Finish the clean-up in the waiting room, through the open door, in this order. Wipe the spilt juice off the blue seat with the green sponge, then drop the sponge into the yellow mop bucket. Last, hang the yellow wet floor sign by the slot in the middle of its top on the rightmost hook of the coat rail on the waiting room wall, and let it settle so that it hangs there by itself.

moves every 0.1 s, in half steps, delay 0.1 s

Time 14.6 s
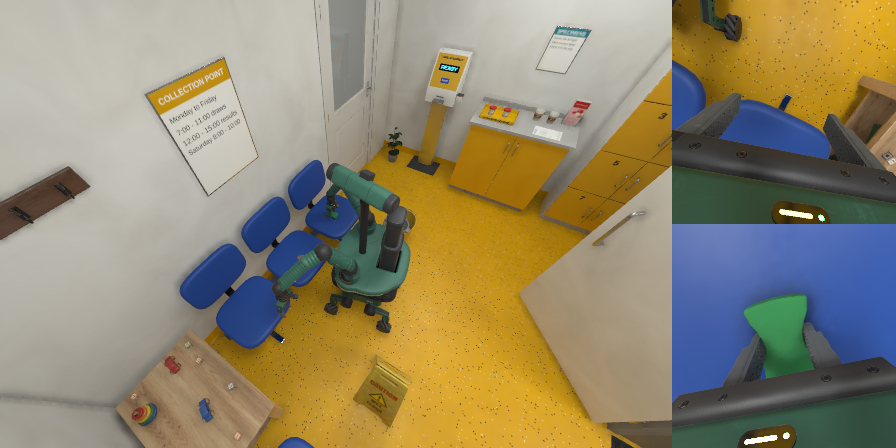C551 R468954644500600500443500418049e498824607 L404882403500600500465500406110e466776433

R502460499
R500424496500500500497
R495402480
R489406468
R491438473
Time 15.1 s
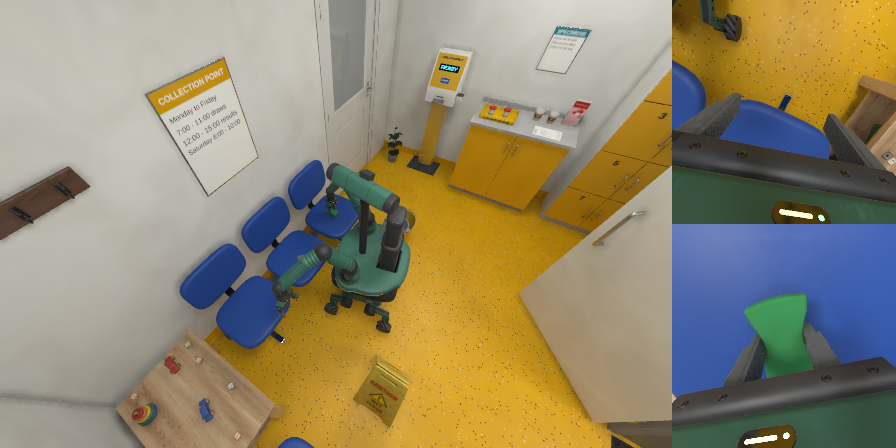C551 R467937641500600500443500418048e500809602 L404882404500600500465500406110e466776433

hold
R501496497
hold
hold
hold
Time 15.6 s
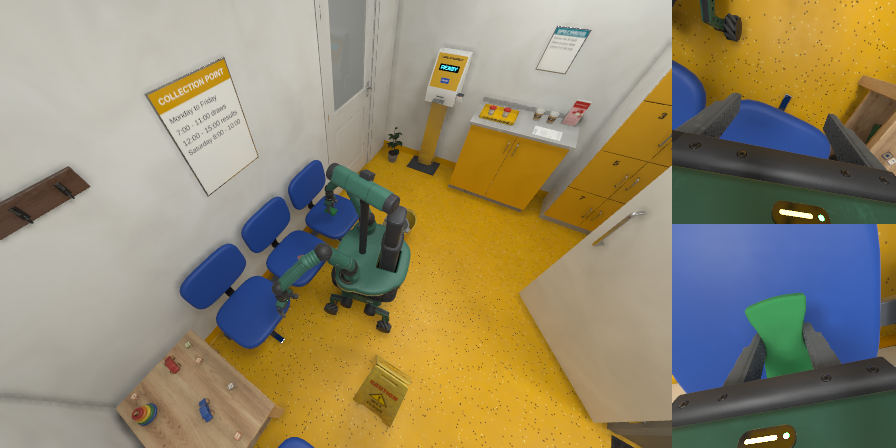C551 R466934640500600500443500418048e500807600 L404882404500600500465500406110e466776433

hold
hold
R503498501
hold
hold
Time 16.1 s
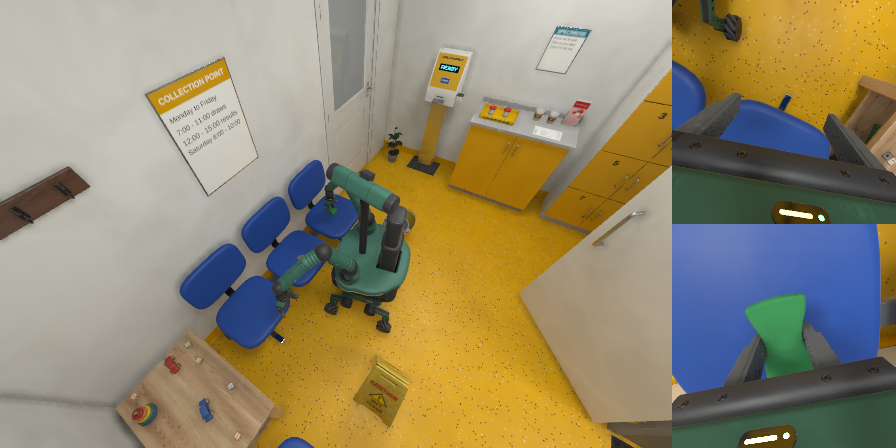C551 R466934640500600500443500418048e500807600 L404882404500600500465500406110e466776433

hold
R478504464
R457510427
R447512410
R447512410
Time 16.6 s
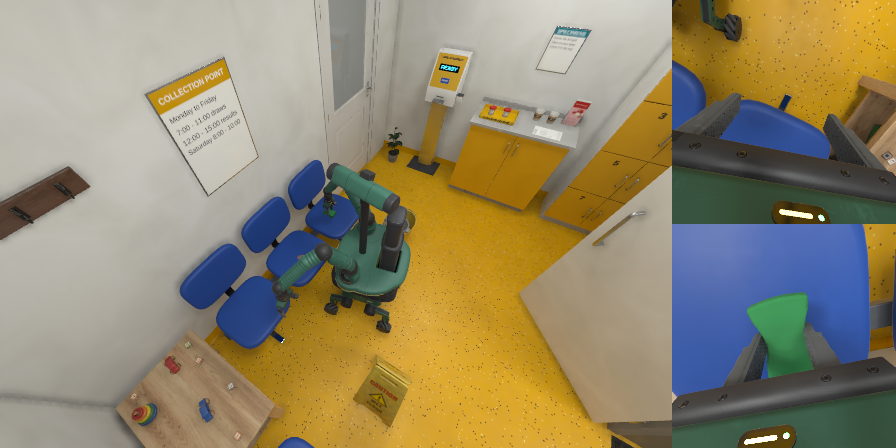C551 R459936628500600500443500418048e494806595 L404882404500600500465500406110e466776433

R447514410
R449514411
R448512412
R448512412
R448514412
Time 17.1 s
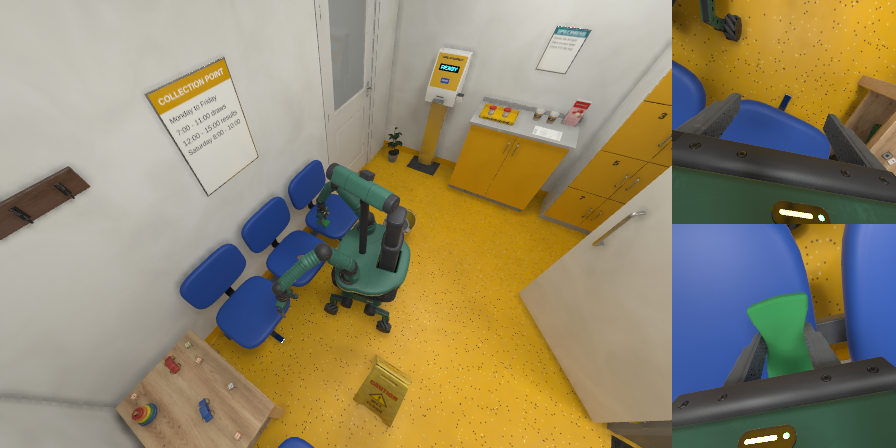C551 R447940608500600500443500418048e482806584 L404882403500600500465500406110e466776433

R449514411
R448512412
R448512412
R448514412
R448514412e467522452
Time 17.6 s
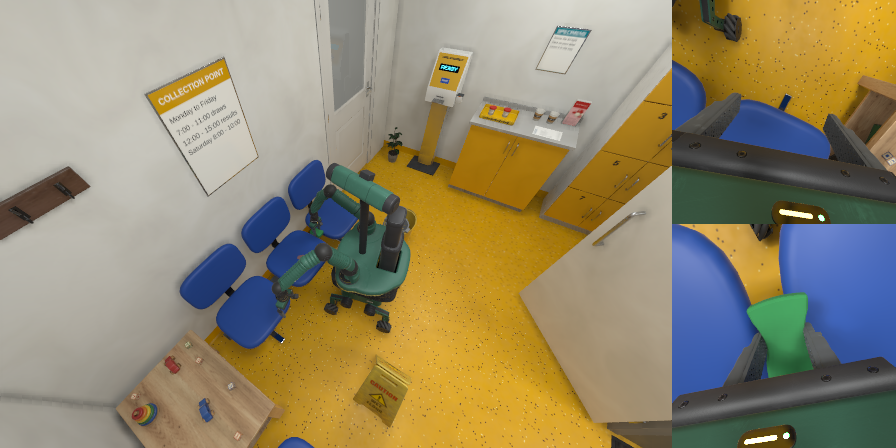C551 R433944584501600500443501418048e470810569 L404882403500600500465500406110e466776433

R448512412
R449512414499498503500
R448512412
R449516416
R454520425
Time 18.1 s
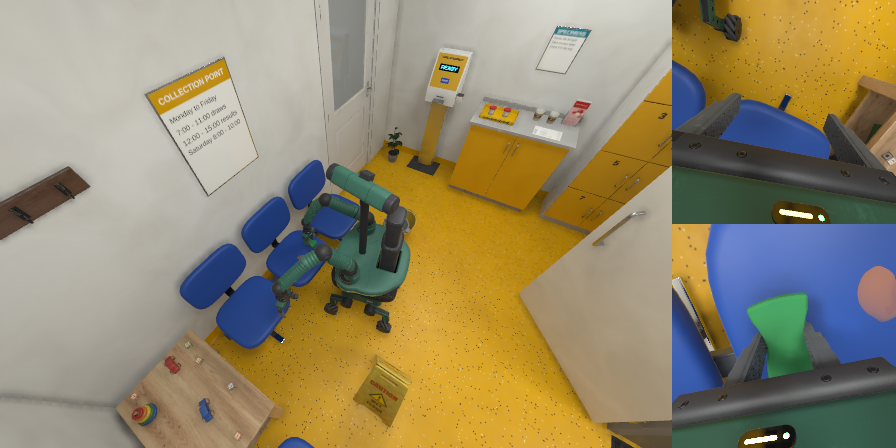C551 R419948561500600500443500417048e463817555 L404882403500600500465500406110e467777433

R463526438
R470526452
R473522460
R472510458
R466504450
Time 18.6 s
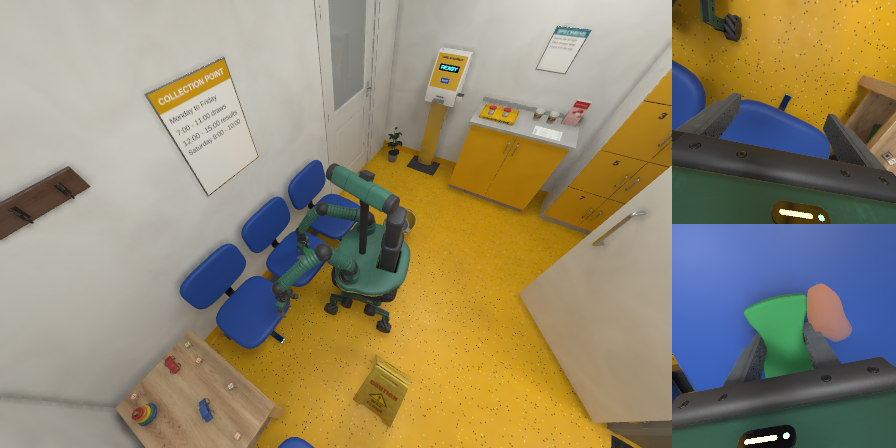C551 R409955546500600500443500418048e458825546 L404882403500600500465500406110e467776433

R464502444
R464500444
R464500444
R466500445
R480500445
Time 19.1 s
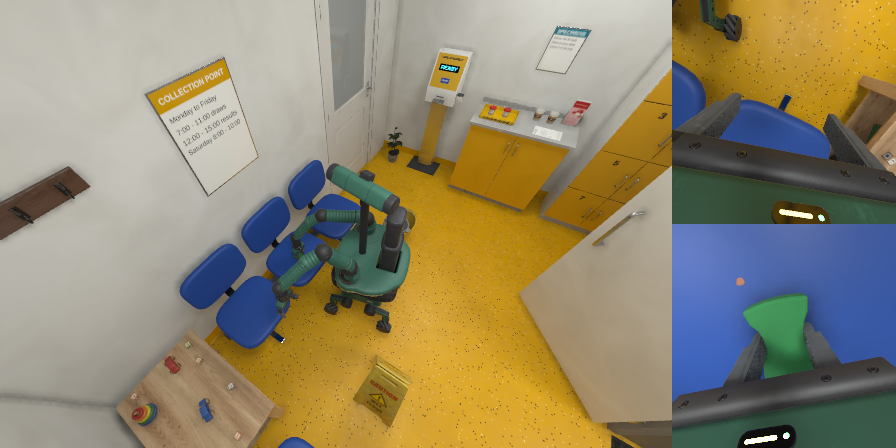C551 R399955532500600500443500418048e457833537 L404882403500600500465500406110e467777433

R497500453
R520500486
R537500524
R544500549
R544500558
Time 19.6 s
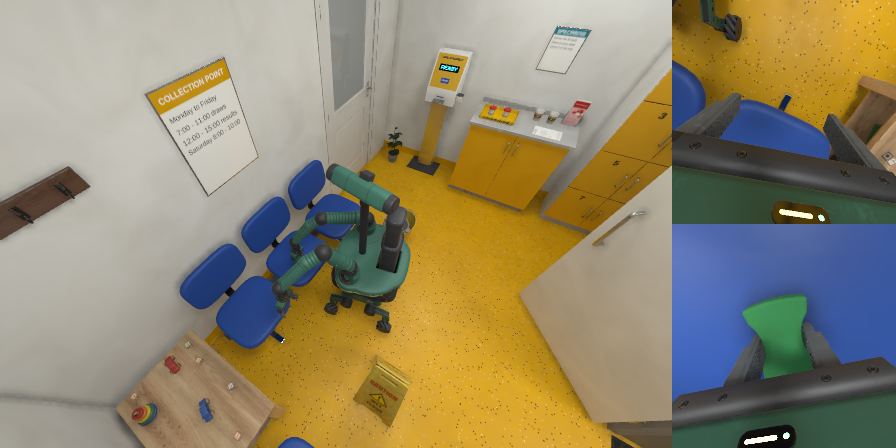C551 R404955530499600500443499418048e457829537 L404882403500600500465500406110e467777433

R544500561
R542500562
R544500561
R543494559
R544470552
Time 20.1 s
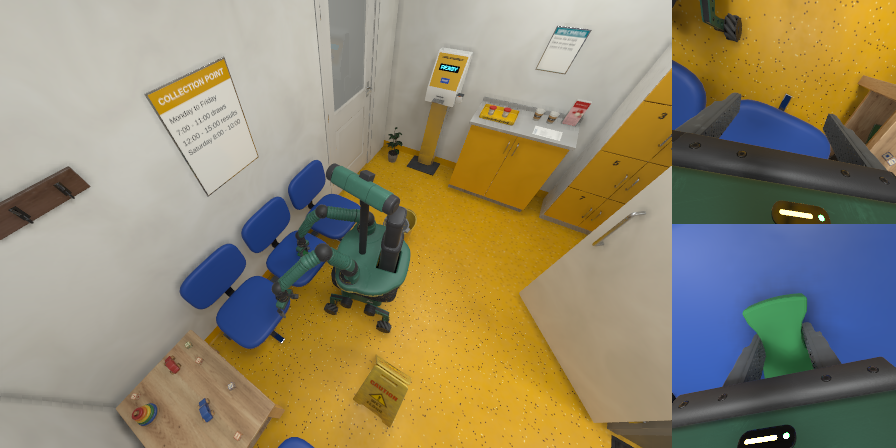C551 R414955545499600499444499417048e459822546 L404882403500600500465500406110e467777433

R543442546
R545420538
R553414536
R563412538
R565420537
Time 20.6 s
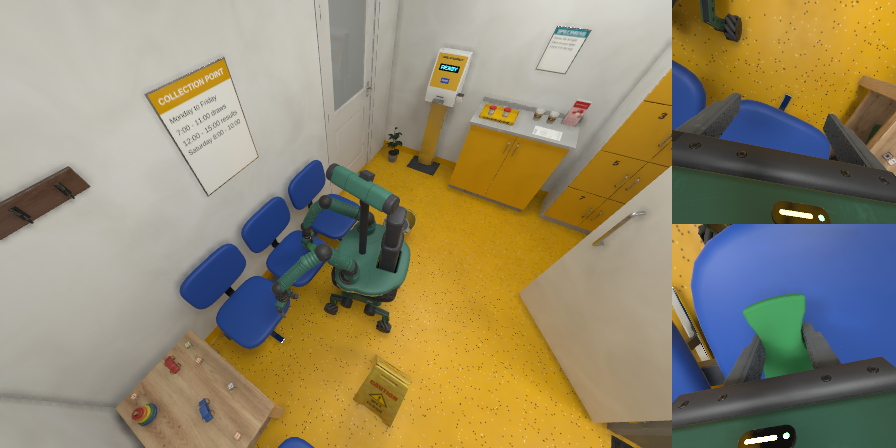C551 R424939554499600500444499417048e470802552 L404882403500600500465500406110e467777433

R545448524
R519478511
hold
hold
hold
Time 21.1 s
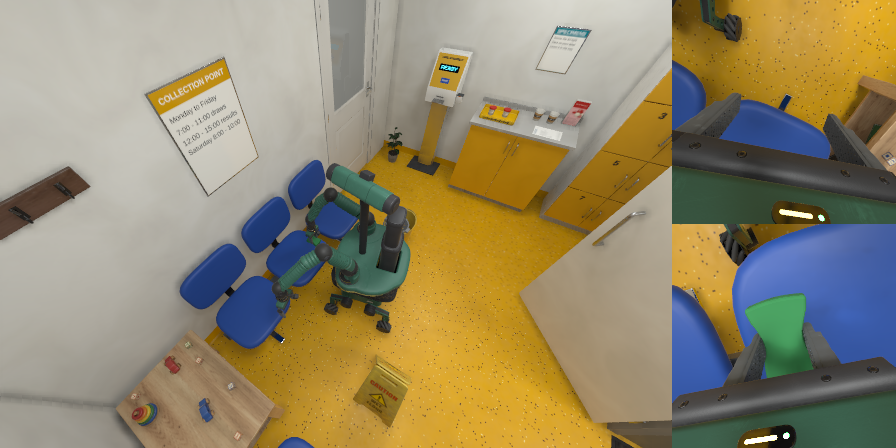C551 R431930558500600500444500417048e475796554 L404882403500600500465500406110e467777433

B498498501
R503498501 B492494503
B483488506
B474481509
B467475512
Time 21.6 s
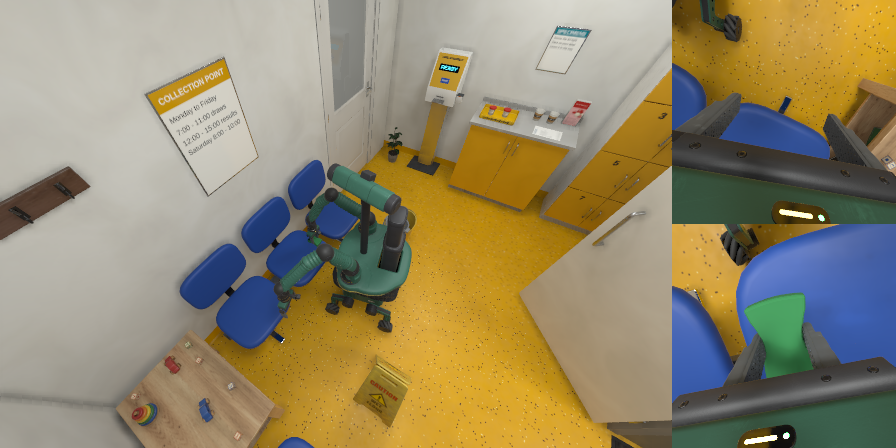C551 R438930558500600500445500417048e482796555 L413883403501600500466501406110e476776434

B460470515
B455466517
B451463518
B448462519
B447461519
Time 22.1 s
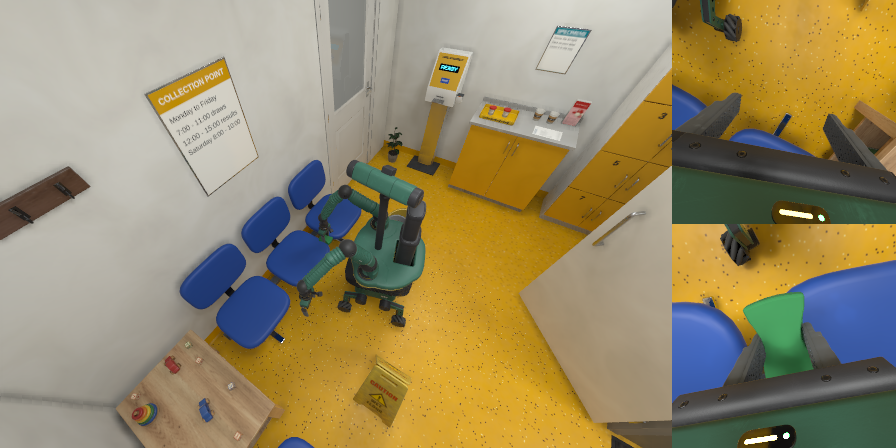C551 R464930562500600500450500413048e507796561 L450882406500600500473500404110e509776440

B447461519
B449462519
B453465518
B458468516
B464473513
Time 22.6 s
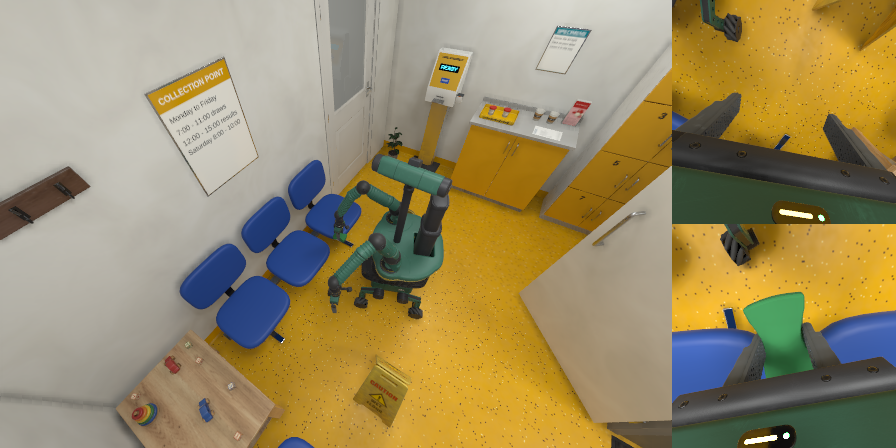C551 R491930567500600500457500410048e534796569 L488882410500600500479500402110e545777449

B471478510
B479484508
B487491505
hold
hold
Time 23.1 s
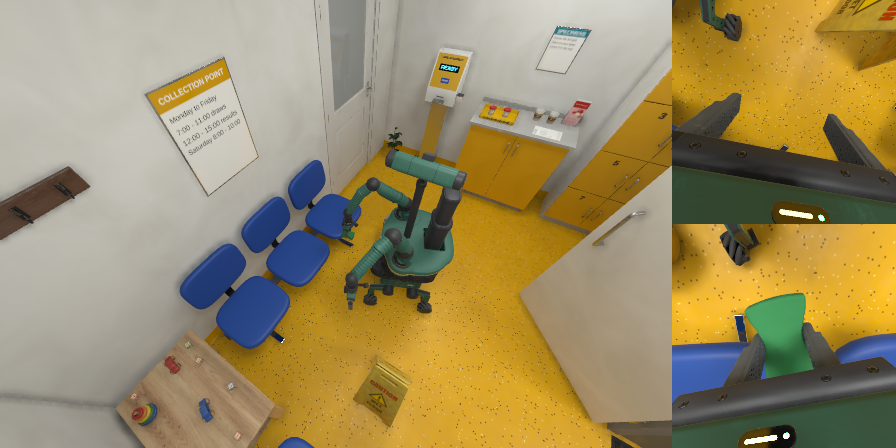C551 R502930570500600499459499409048e544796573 L502882413500600500482500402110e558777452

hold
hold
hold
hold
hold
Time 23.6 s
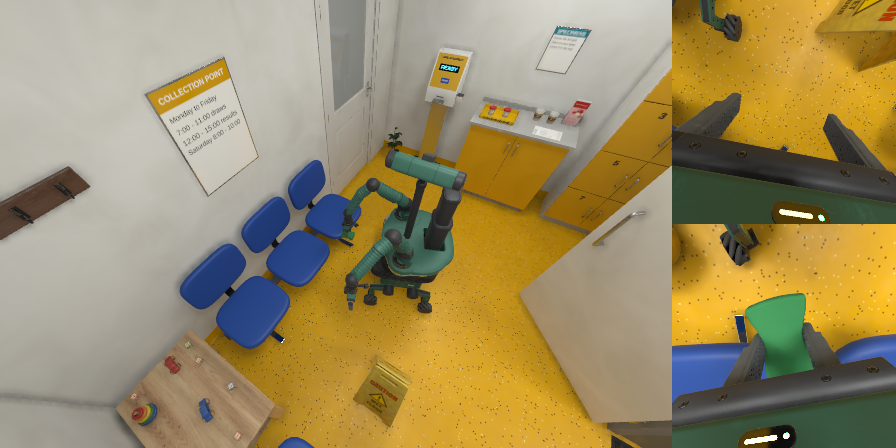C551 R501930569500600500459500409048e544796573 L501882412500600500482500402110e557777452

R503504547500502500500 L510512511513490500497
R507510595500504500500 L516528519525482501495
R511514617 L516534523532476502500
R514512618500504500500 L513530522532476502497
R519506615500504500500 L512528519531476505500
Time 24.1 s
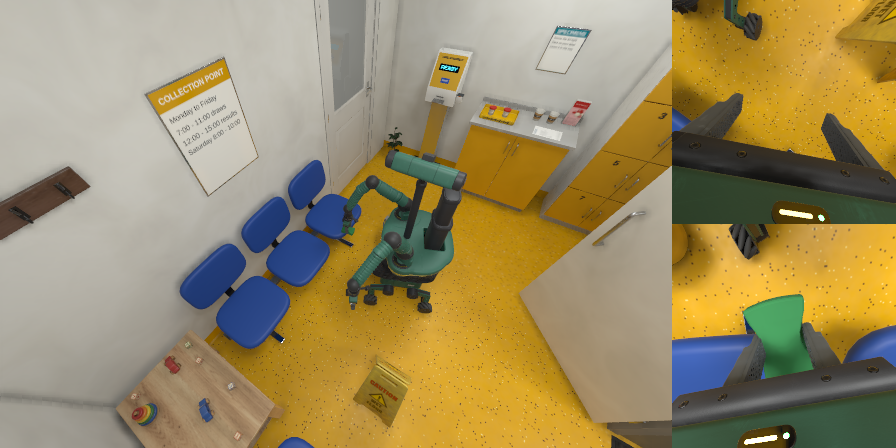C551 R503933591500600500456500410048e544798586 L504889416498598520497520402102e555780445

R525504615500504500500 L509526518531476505497
R532500614501506502500 L504520518532476506500
R538498613 L501518515530474507497
R545498609501504502500 L498514510529474510500
R552498606500504500500 L496512506528474511500
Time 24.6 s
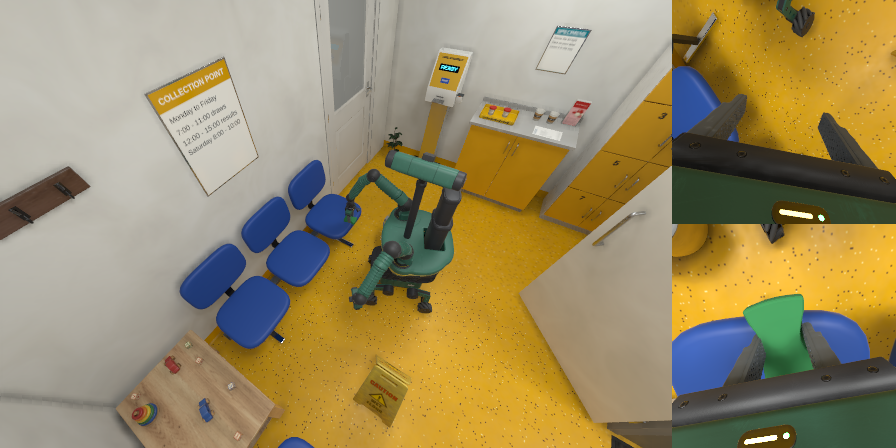C551 R511934620499600500453499412048e551800603 L504895420485588545516547413096e555786435

R558498603500506500500 L492508502527474514500
R562498599 L490506498527472514495
R569498595502504499500 L489504492525472514500
R574498591502504499500 L488504488525472514497
R578498586500504500500 L487502482523472515500
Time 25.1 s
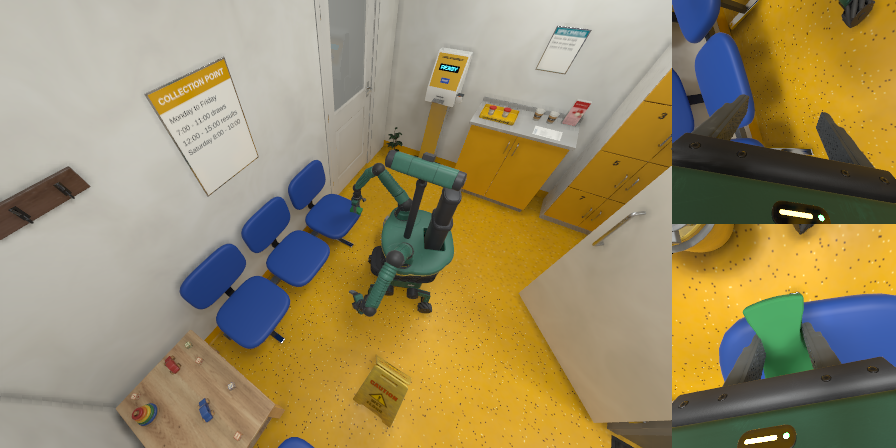C551 R528934645500600500450500414048e562801618 L501898419463573558528568432088e559792424

R583500582500504500500 L488500477521470516500
R588498579500506500500 L488498470520470517500
R592498573 L489498468520470517495
R596498568502504499500 L489498461518468518500
R600502562502504499500 L494496456518468518497
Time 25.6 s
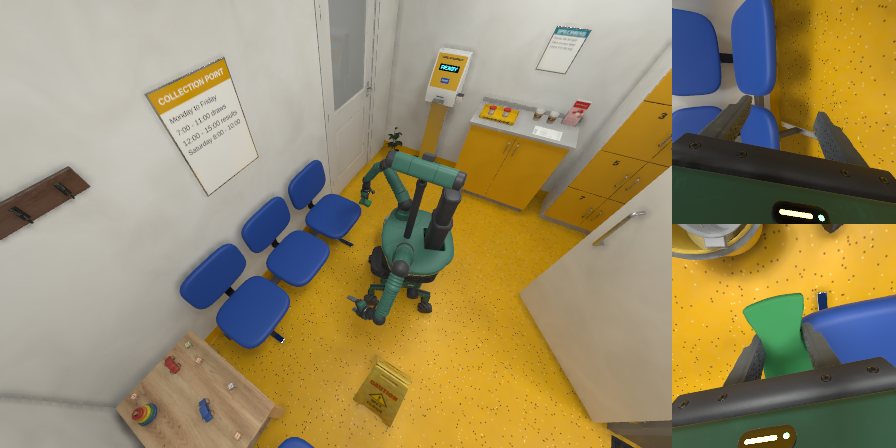C551 R548934663500600499447499415048e577802629 L498898412441557557532582452083e566800414

R601512555500506500500 L497496453516466519500
R602524548 L500498446513466518500
R599538543502504499500 L505500442512466519500
R598548536502504499500 L507498438512466519495
R597554530 L514500437511464517500
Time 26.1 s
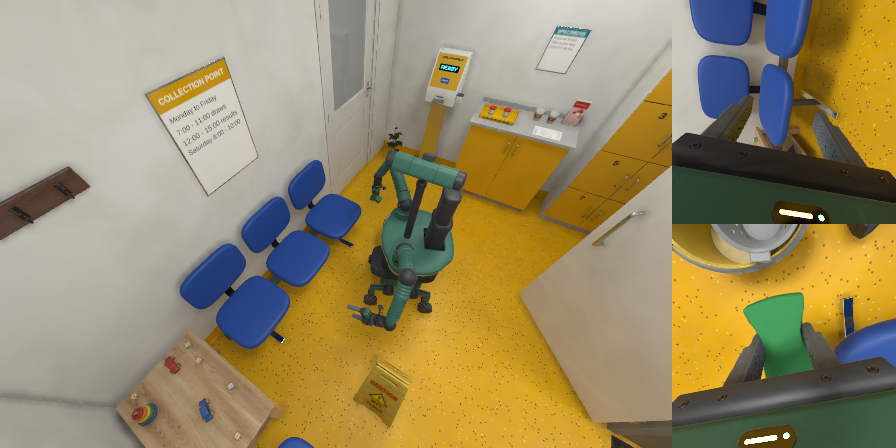C551 R577942677500600500443500418048e592808638 L498898397416537540528593475075e575808406

R599556525500504500500 L522502440509464518500
R602552521 L530502443508464516500
R605544518502504499500 L537502444506464517495
R610532510502504499500 L546504444505464515500
R614522504500504500500 L552508443505462515500
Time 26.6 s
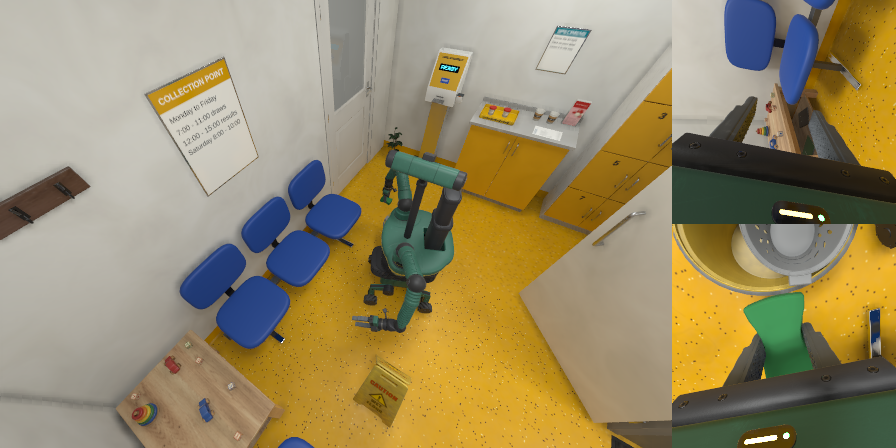C551 R601954682500600500441500419048e609819644 L505899383404522515521597489070e588814402

R615516499500504500500 L558510442504462513500
R615514494502504499500 L561512443504462513495
R615512488502504499500 L566514443502462513500
R614512482500504500500 L569516441501462511500
R614514477500504500500 L575518439501462511500e527530496
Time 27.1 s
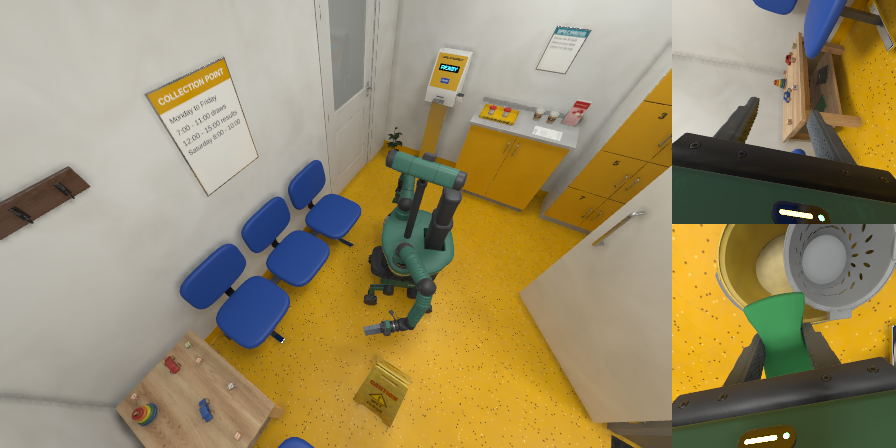C551 R634959680500600500438500422048e630824641 L523903366403510479511599498065e602822400

R605514477500504500500 L572518442500464509500e508526494
R565508483 L544512463500476504500e500516496
R524500495 L515504486501490502497e499506498
hold
hold
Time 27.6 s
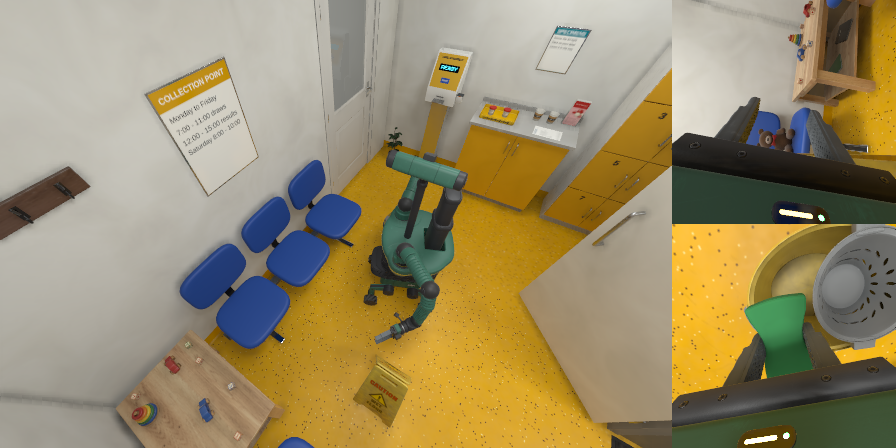C551 R648962677499600500436499423048e639827637 L533906358407506463506600500062e603826400

hold
hold
hold
hold
hold
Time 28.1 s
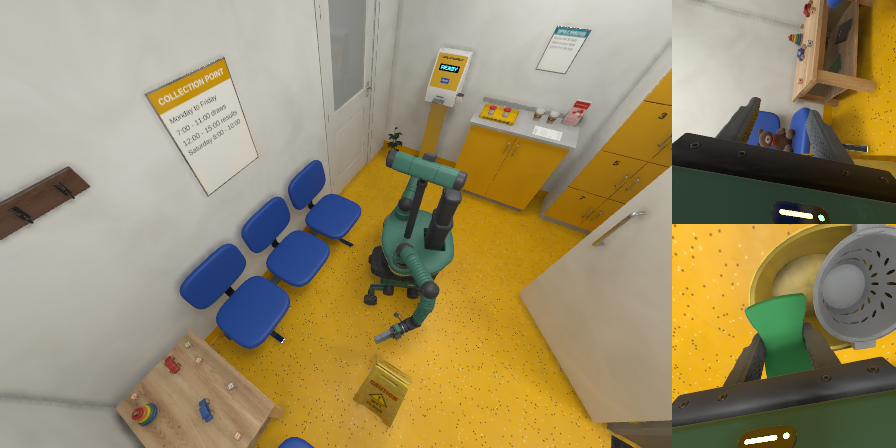C551 R648962677500600500436500423048e639827638 L533906358407506463506600500062e603826400

R497498499 L497496499
hold
hold
hold
R500544496 L532508475499484503497e505514497
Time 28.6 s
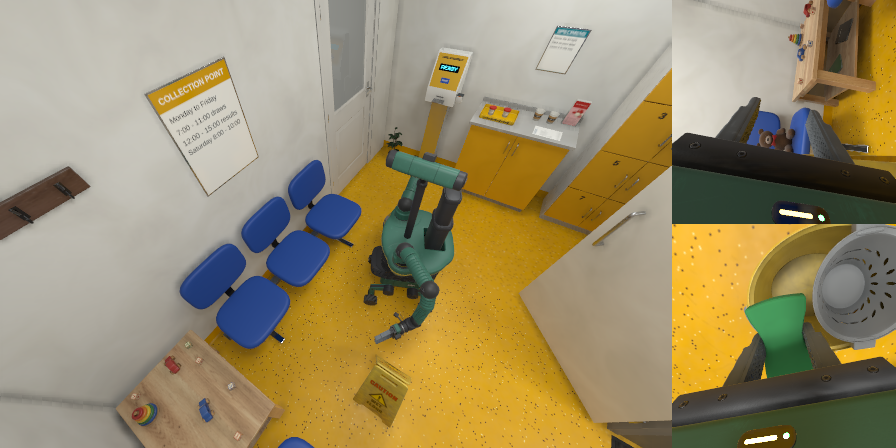C551 R648962677500600500436500423048e639826638 L532906358407506463506600500062e603826400

R501588493 L566518449498468505496e509526496
R500610491 L584524439499460507500e508536494
R502604495 L584526436500458504500e504534494
R500598496 L584530436499458503500e501538493
R499588498502500499532 L586532435499458503495e499538494
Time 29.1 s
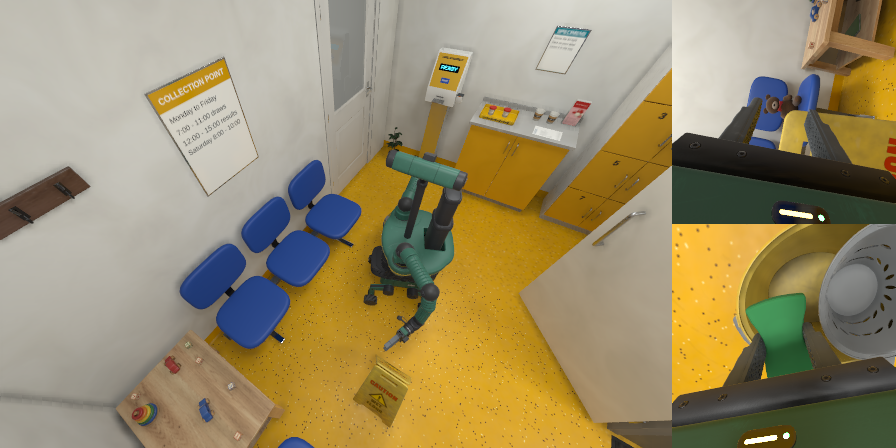C551 R648987675499600499436499423048e640850640 L552912343424502435502600500058e604834398

R500554500 L587532437499458503500
R500518500 L581530442499460503500
L553518463501474502500
R500488500
R498452501 L504500498500496500500
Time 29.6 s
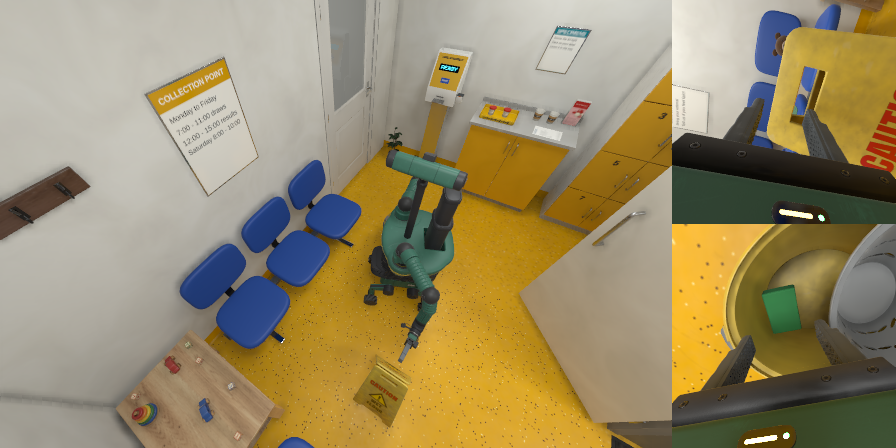C551 R648994675499600500437499423080e639856640 L568918332442500418500600500053e607840398

R499410503500502500503
R500386500
R499382498498500501508
R499384498
R500384500498500501509
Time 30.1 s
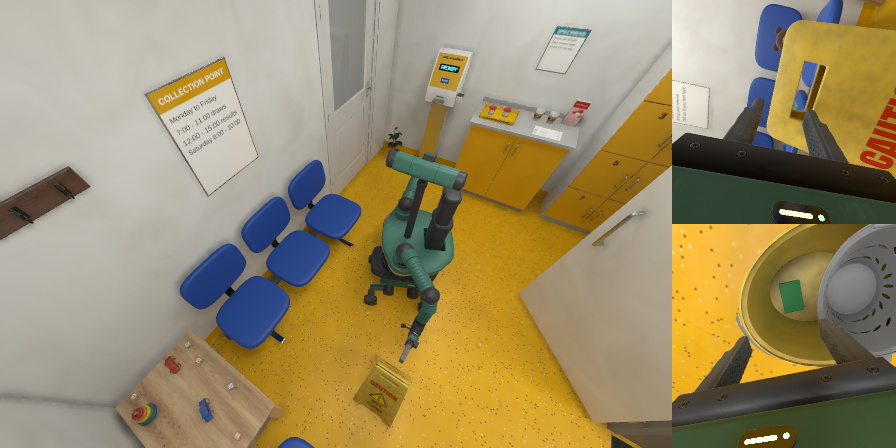C551 R648970675500600500436500423091e639831638 L568918332443500418500600500053e607841398

R500384500e500406469
R500390500e499416467
R499428498e500448478
Re500480491
R498496501
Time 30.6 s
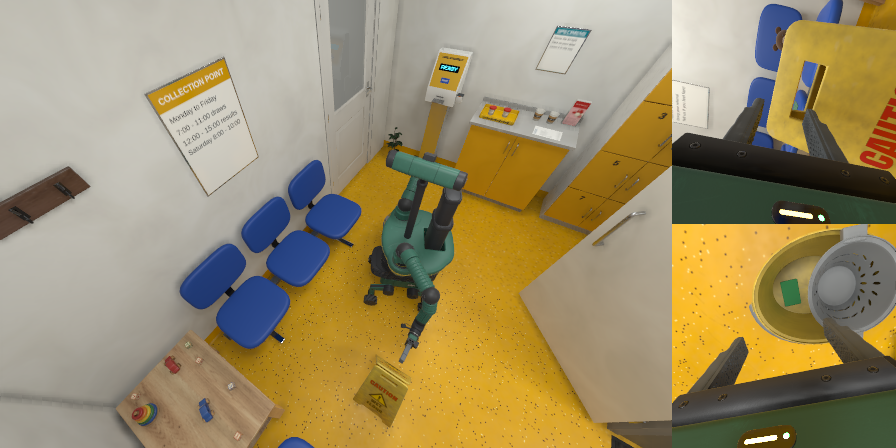C551 R648946675499600500436500423100e639814632 L568918332443500418500600500053e607841398

hold
hold
R491458478 L484496463500498500500
R482416455499500498504 L473494431500496500500
R477394444 L466498423500496500500
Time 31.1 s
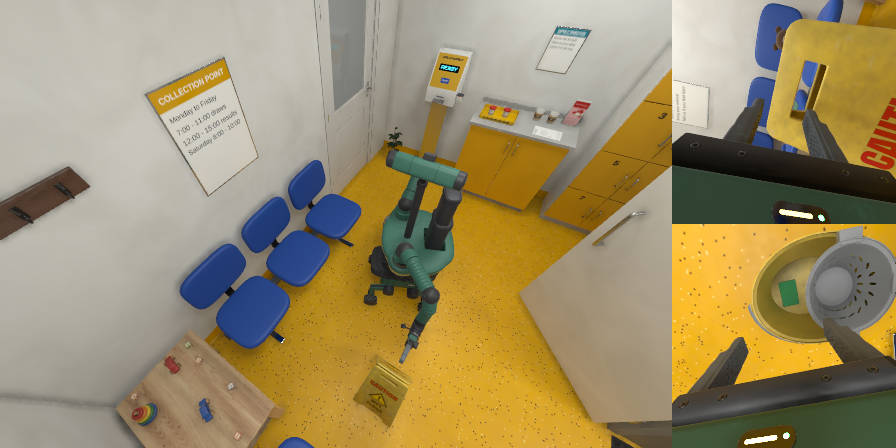C551 R647939671500600500436500423100e637805629 L565917326444499417500600500053e605841398

R475394445500500500506 L468500435502496499500
R478396446 L469498446
R478396446 L471496454
R477396444 L472498458
R477398444498500501504e446432417 L471498459
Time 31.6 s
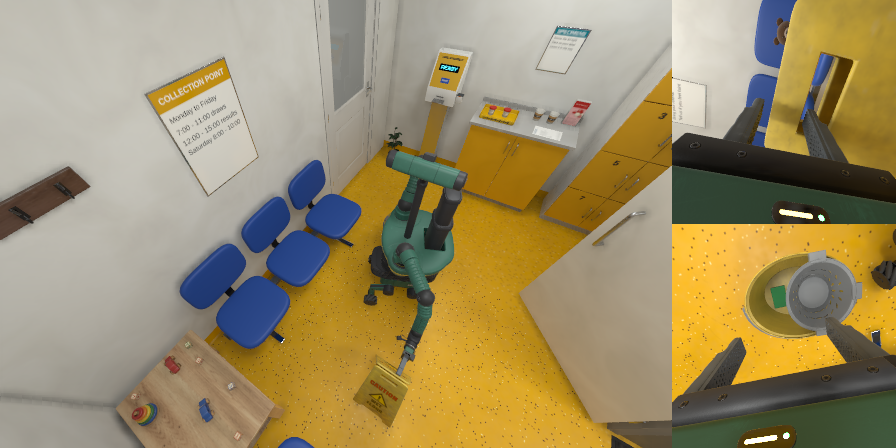C551 R641912657500600501436501423106e629783609 L557917311445500416500600500053e599845396

R478398446e432440417 L471498459
R478404451e438450419 L472498460
R484438468 L484498477
R494476487 L494496492
hold
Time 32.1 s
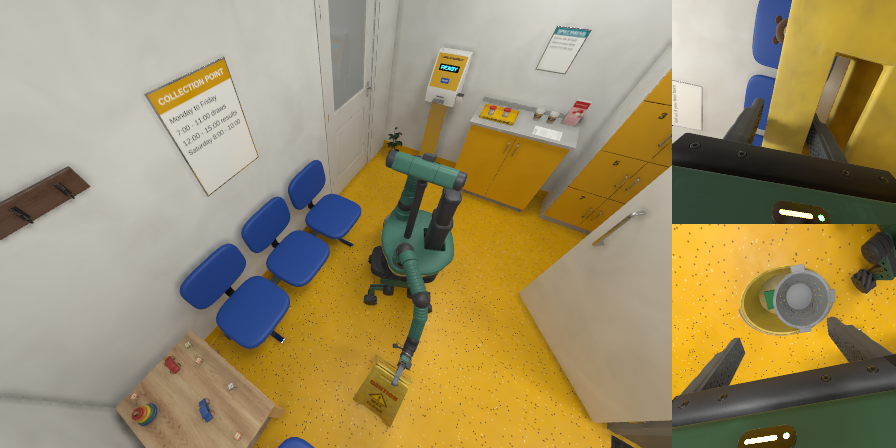C551 R637893647500600501436501423110e617772593 L552918303445501416500600501053e595848396

L502492504498500501460
L501496502500500500460
R498498501 L500498500500500500460
L498492501500500500490
L499492503498500501490
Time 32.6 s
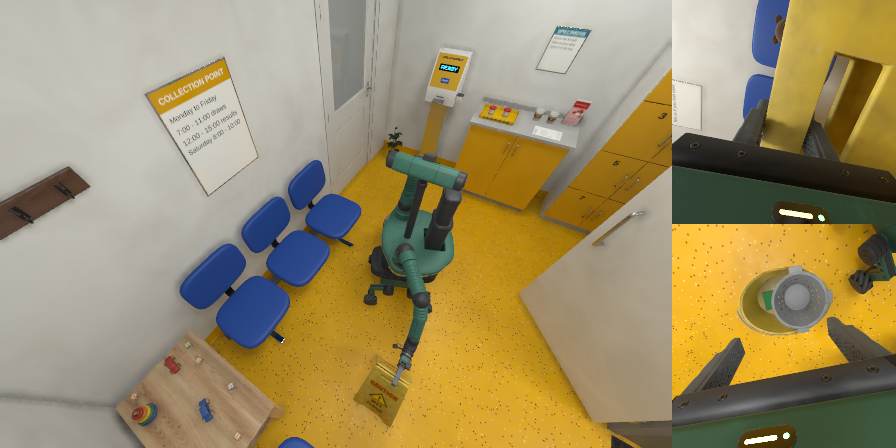C551 R637893647500600500436500423110e617772594 L552918303445500416500600501041e595848396

L499492503500500500490
hold
L500492500
hold
hold
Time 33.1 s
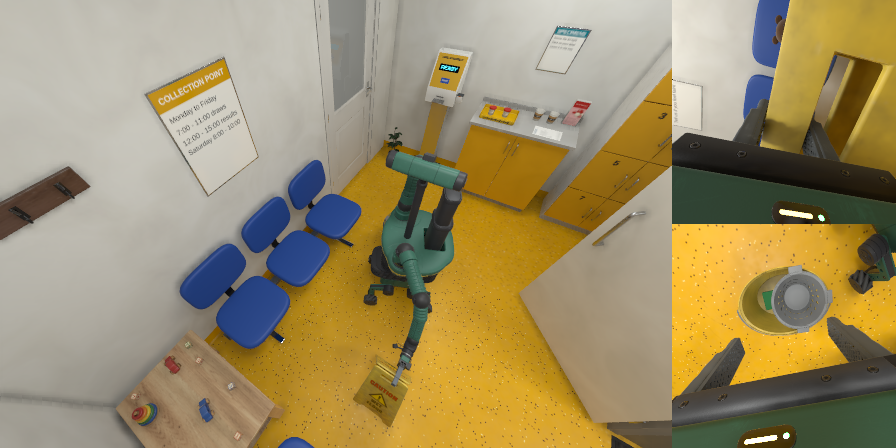C551 R637893647500600500436500423110e617773594 L552918303445500416500600500041e595848396

hold
hold
hold
hold
R502502504 L502488504
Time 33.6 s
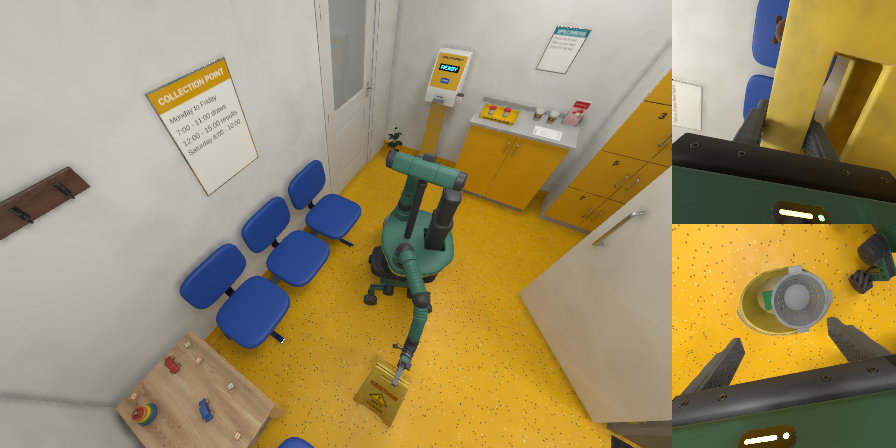C551 R637893647500600500436500423110e617773594 L552918303445500416500600500041e595848396

R503502505
L502488504
L499490503
hold
hold
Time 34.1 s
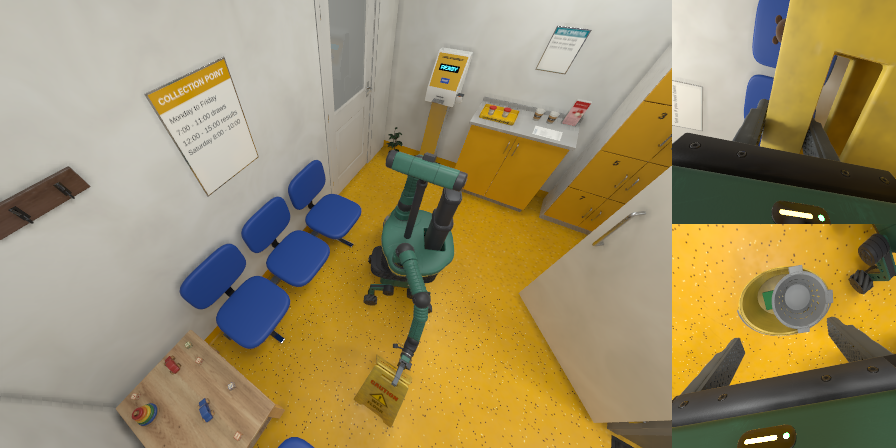C551 R637894648500600500436500423110e618773594 L552918303445500416500600500041e596847396

L499460503
L501426502
L503404505
L504402512
L510398520495502503500
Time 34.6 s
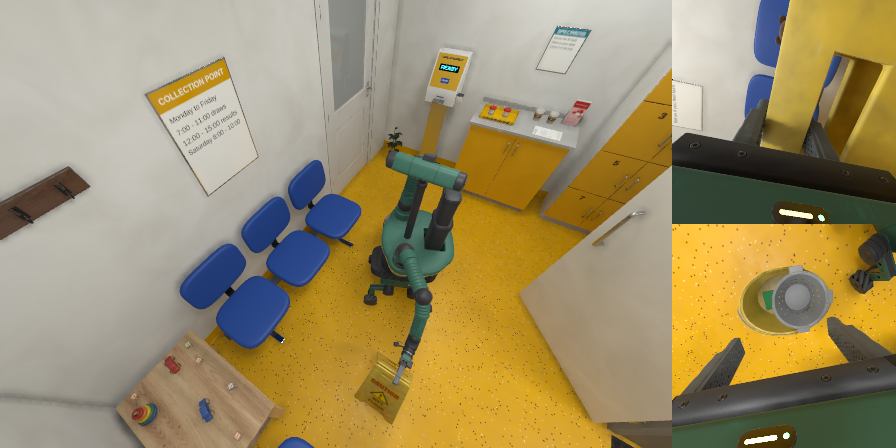C551 R637894648500600500436500423110e618773594 L553903305445503416501600502041e596831397

L515396530496502502500
L521396539498504501500
L522396545
L523394547496504502500
L521394548496504502500
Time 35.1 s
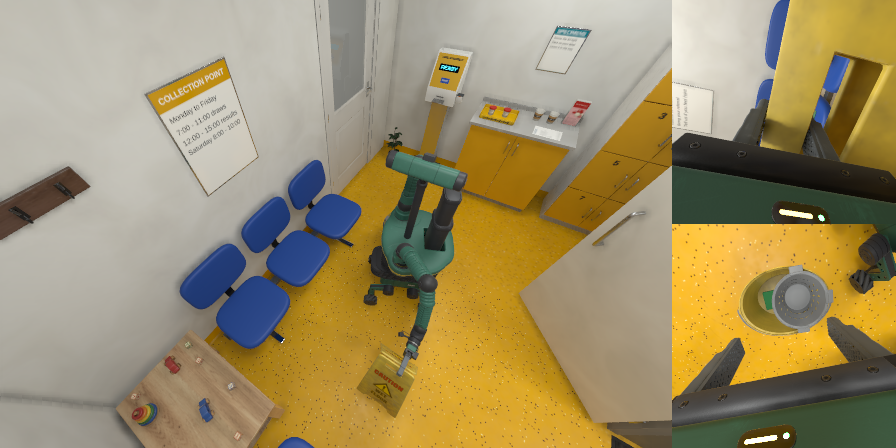C551 R637894648500600500436500423110e618773594 L558878314443504418502600504041e599806408

L521396548498504501500e493420557
L520396550e486424563
L518396549496502500500e487428569
L516394550496504500500e480434572
L516396550498504501500e480438577
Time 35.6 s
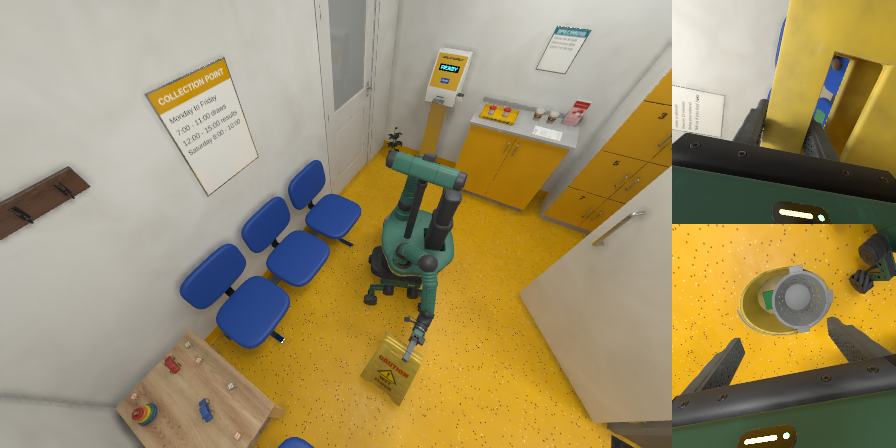C551 R637894648500600500436500423110e618773594 L563856325441506419503600505041e596785426

L514396551498504501500e485444583
L514394551
L514394551496502500500
L511394550497502499500
L512402547498502501500
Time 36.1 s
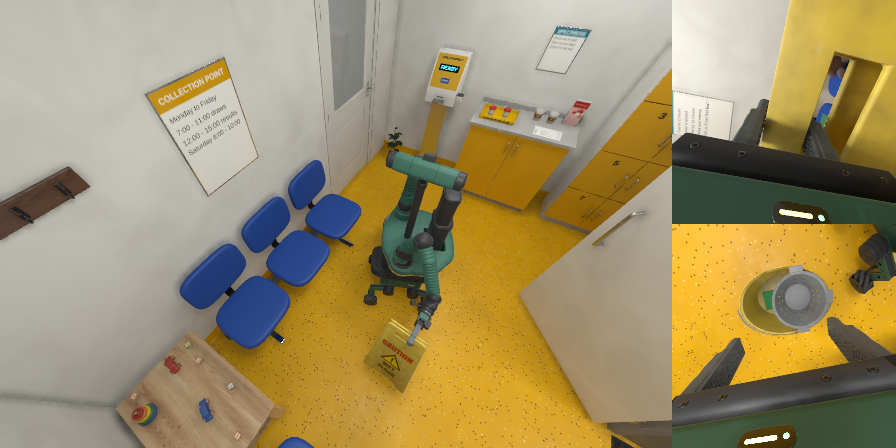C551 R637894648500600500436500423110e618773594 L566831338439508421505600507041e592771451

L507434532496502502500
L504470512
L502492499
hold
hold
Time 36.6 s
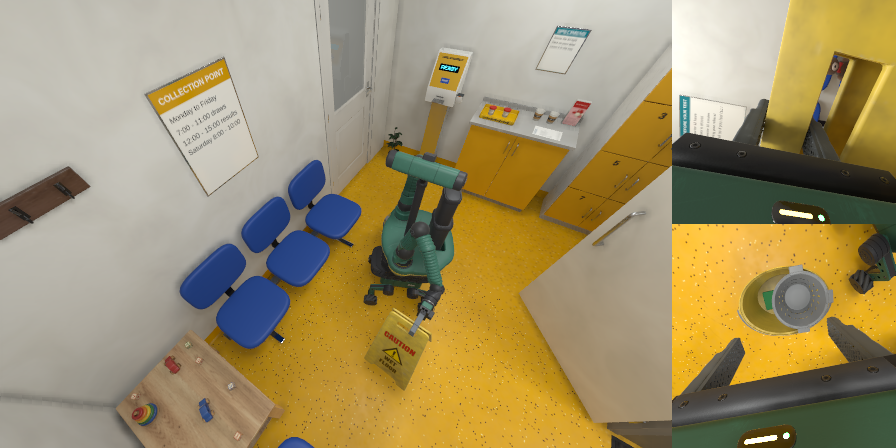C551 R637894648500600500436500423110e618773594 L567821343438506422504600504041e591770457

R499498503 L500488504
R499492503e500494500 L499484503e496494497
R500482500e501484502 L499482503e496482502
R501474502e501474502 L499472503e499472507
R499468503e501466502 L502456504e501464502
